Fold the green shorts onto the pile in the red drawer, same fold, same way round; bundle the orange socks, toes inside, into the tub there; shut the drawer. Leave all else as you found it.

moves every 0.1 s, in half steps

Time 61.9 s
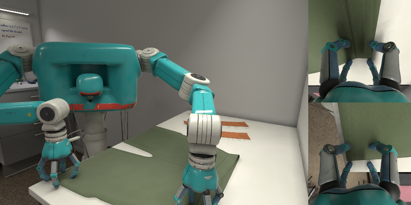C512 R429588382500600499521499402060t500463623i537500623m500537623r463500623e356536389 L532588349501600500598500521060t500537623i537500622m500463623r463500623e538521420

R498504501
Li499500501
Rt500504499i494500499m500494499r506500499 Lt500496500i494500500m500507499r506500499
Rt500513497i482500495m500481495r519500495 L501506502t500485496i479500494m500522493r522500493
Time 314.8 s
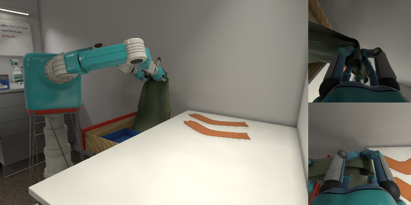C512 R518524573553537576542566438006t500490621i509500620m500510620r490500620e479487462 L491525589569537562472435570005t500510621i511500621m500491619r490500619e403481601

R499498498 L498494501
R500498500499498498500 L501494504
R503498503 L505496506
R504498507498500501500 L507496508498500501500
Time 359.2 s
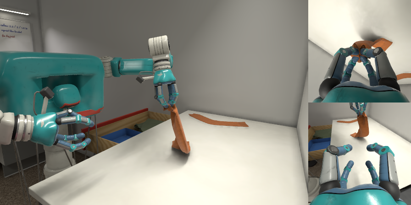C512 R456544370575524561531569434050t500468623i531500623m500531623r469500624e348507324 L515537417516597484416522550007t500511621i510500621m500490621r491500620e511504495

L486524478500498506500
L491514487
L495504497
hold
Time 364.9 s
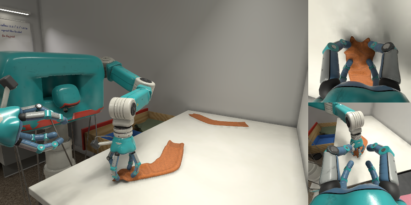C512 R446537352570527566534568435050t500468623i531500623m500531623r469500624e339500326 L479587389501600497408502539056t500535623i535500623m500465623r466500623e489529462

L500482503500500503500
L500464503
L502438506
L505418512500504497500
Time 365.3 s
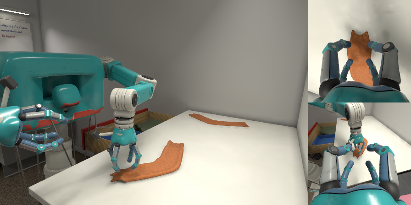C512 R446537352570527566534568435050t500468623i531500623m500531623r469500624e339500326 L480578390500600496408501539056t500535623i535500623m500465623r466500623e491526463

L516410525499510493500
L525408539497516490500
L537414555497520487500e548450553
L543422566498522486500
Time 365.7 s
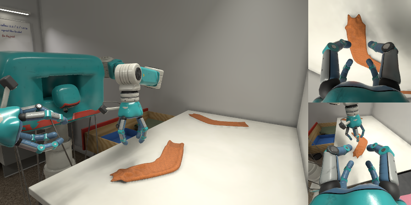C512 R446537352570527566535568435050t500468623i531500623m500531623r469500624e339500326 L487559400507600494414509550056t500535623i535500623m500465623r466500623e499516470

L546434572500522487500
L544446573501522489500
L545456577502520490500
L548462580502520490500
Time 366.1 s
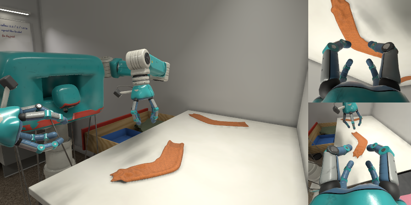C512 R446537352570527566535568435050t500468623i531500623m500531623r469500624e339500326 L497548416514599492424516563056t500535623i535500623m500465623r466500623e508509486

L551470580503520492500
L548478577503518492500
L536486561502514493500
L524492540502508496500
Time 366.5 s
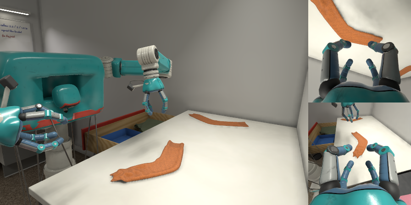C512 R446537352570527566535568435050t500468623i531500623m500531623r469500624e339500326 L506545430519598492434519572056t500535623i535500623m500465623r466500623e512507502

L511496519502504499500
hold
hold
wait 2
R498498501
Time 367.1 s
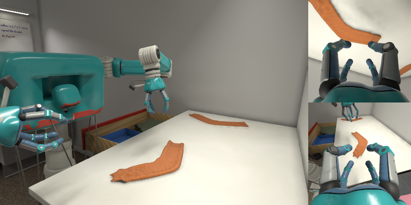C512 R446537352570527566534568435050t500468623i531500623m500531623r469500624e339500326 L507545432519598492435518573056t500535623i535500623m500465623r466500623e513507505

R498508501e496528498 L498508501e502516499
R498524501e490568498 L498524501e502544496
R498542501e487596498 L500540500e502568493
R500548500e492604499 L500548500e502574493
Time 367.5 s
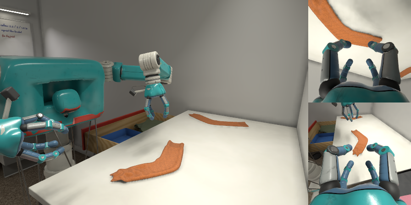C512 R446544352570527566534568435050t500468623i531500623m500531623r469500624e337512325 L508552432519598492435518573056t500535623i535500623m500465623r466500623e513515504

R498550501e493604501 L498550501e502574493
R498544501e494600502 L498542501e502566493
R498532501e497590503 L498532501e502558493
Re498574504 L498514501e502540493
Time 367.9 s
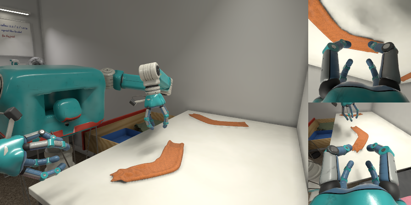C512 R446553352570527566534568435050t500468623i531500623m500531623r469500624e336533326 L508561432519598492435518573056t500535623i535500623m500465623r466500623e514530503

Re501544504 Le500518494
R498496501
hold
hold
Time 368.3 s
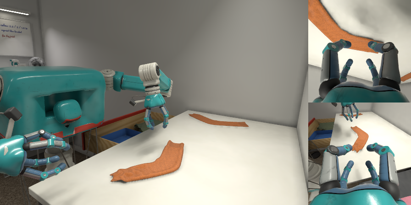C512 R446553352570527566535568435050t500468623i531500623m500531623r469500624e336539326 L507560432519598492435518573056t500535623i535500623m500465623r466500623e514532502

hold
L501498507
L505498515500502500500e503488519
L508496522500506500500e505474530
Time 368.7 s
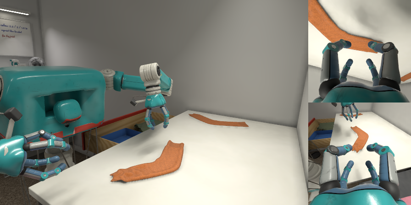C512 R446553352570527566535568435050t500468623i531500623m500531623r469500624e336539326 L508561434519598492436518574056t500535623i535500623m500465623r466500623e514531504

L512496529502506499500e506466537
L517496541504508499500e505468549
L523496551504510499500e502480554
L528494563503514500500e498488568
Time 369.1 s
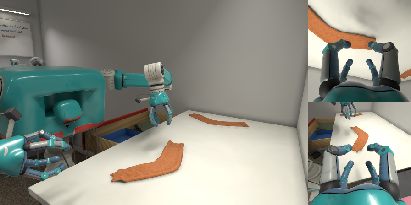C512 R446553352570527566535568435050t500468623i531500623m500531623r469500624e336539326 L513560443519598493441517579056t500535623i535500623m500465623r466500623e515525514

L530496572506516500500
L534496579506516500500
L536498582506516500500
L539496585506518498500
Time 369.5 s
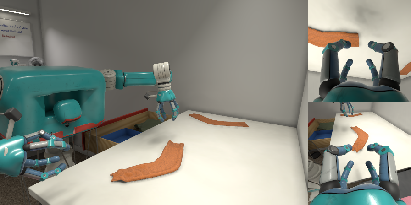C512 R446553352570527566535568435050t500468623i531500623m500531623r469500624e336539326 L521560460518598495451513586056t500535623i535500623m500465623r466500623e513522532

L536496585507518499500
L536496585507518499500
L536496585506518500500
L536498585506518500500
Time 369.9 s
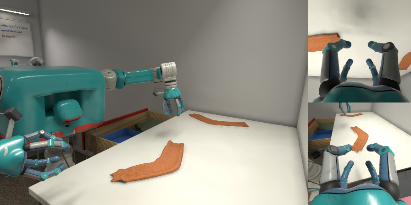C512 R446553352570527566535568435050t500468623i531500623m500531623r469500624e336539326 L529560479517599496464510593056t500535623i535500623m500465623r466500623e506518549

L536498585506518498500
L536498585506518498500
L533498585507518499500
L533498585506518500500
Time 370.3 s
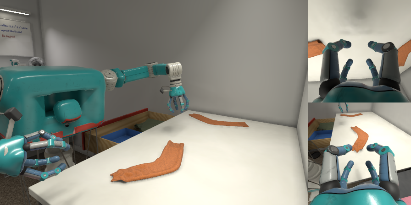C512 R446553352570527566535568435050t500468623i531500623m500531623r469500624e336539326 L537560497517599498477506597056t500535623i535500623m500465623r466500623e497512562

L535498584506518500500
L534498586506518500500
L533502588506518500500
L533502588506518500500
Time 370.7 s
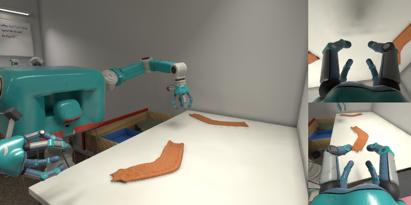C512 R446553352570527566535568435050t500468623i531500623m500531623r469500624e336539326 L544560516516599500490502599056t500535623i535500623m500465623r466500623e488504569

L532504586507520502500
L531506589505520503500
L531506589504518502500
L531506589506518500500
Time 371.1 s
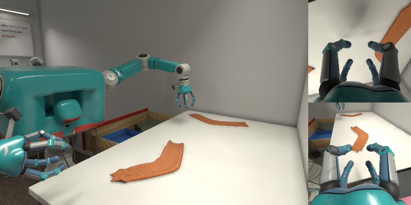C512 R446553352570527566535568435050t500468623i531500623m500531623r469500624e336539326 L552562535515599501504498600056t500535623i535500623m500465623r466500623e483499572

L532508586506518500500
L532512583507518502500
L533512585507520502500
L533512582504520502500
